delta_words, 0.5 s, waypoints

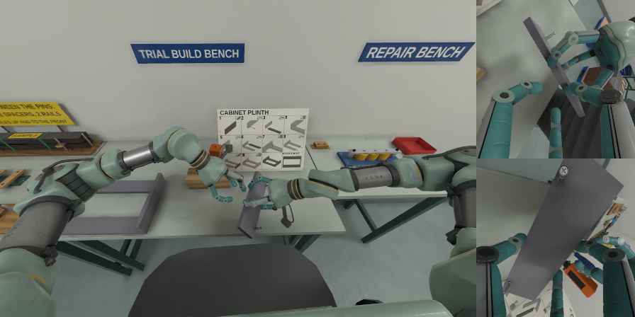R 52 502 298, -73 65 22, -61 -76 22, 75, tips 0 -58 146, 32 23 146, -32 23 145. L -10 462 303, 62 77 -13, 74 -63 -22, 50, tips 0 33 146, 29 -17 146, -29 -16 146. Base. Camera 622, 0 71 70, 100 0 0

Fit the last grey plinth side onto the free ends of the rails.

R left 11 up 2 near 7 tipaway 2 ccw 3 tipleft 2 close 15t500518499i494488498m505488498 L right 8 down 3 near 3 tipnear 2 tipleft 1 open 1t500500500i500500500m500500500 B500500500
